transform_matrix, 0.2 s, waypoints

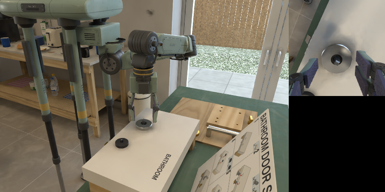R 503 -343 158, 0 0 -100, 95 32 0, 61. Base. Camera 710 -949 529, -29 86 -42, 95 32 -1
matrix: -0.322 0.947 0.002 0.503 0.947 0.322 -0.003 -0.343 -0.004 0.001 -1.000 0.158; gripper: 0.061
base: 0.000 0.000 0.000

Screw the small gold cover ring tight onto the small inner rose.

matrix: -0.395 0.917 0.051 0.509 0.918 0.396 -0.024 -0.337 -0.042 0.037 -0.998 0.191
